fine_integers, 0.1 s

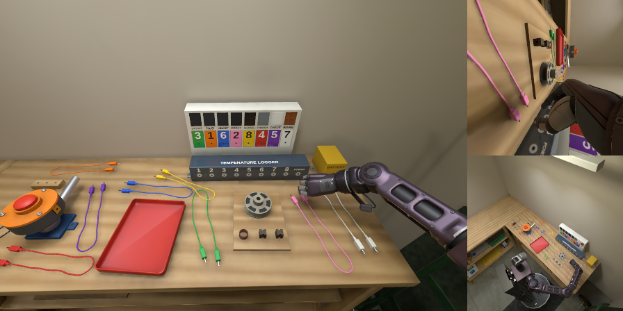R 588 -130 62, 60 28 -75, -42 91 1, 10, tips 13 23 104, 13 54 105, 5 37 62, -8 34 56, -18 33 50. Base. Head 11 40. Camera 135 14 551, 75 15 -64, 20 -98 0
58850,-13008,6202,-5213,23708,2058,955,1286,2324,10391,1303,5399,10455,480,3679,6211,-844,3373,5552,-1777,3273,4970,0,0,0,2005,6908

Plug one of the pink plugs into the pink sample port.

59502,-14362,4387,-6002,23486,2330,1296,1232,2110,10456,1306,5711,10546,474,3691,6217,-847,3426,5506,-1776,3278,5079,-4,6,1,2005,6908
